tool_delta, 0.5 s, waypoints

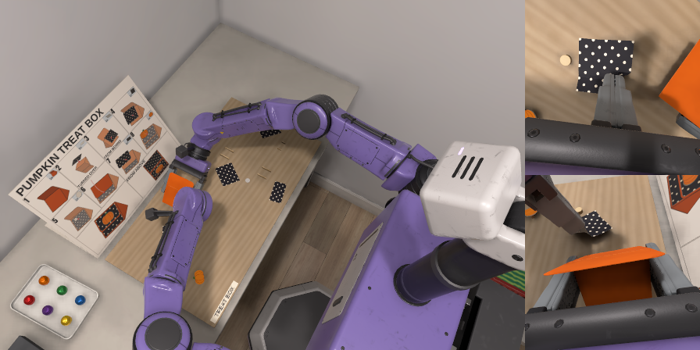R -165 1006 452, -38 55 -74, -90 -5 43, 77. L -153 1023 349, -26 97 3, 10 0 99, 0. Base. Camera 1074, 7 88 46, 100 -8 0

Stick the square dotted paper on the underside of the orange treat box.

R500500500500500500494 L517501454500498500500 B500500500
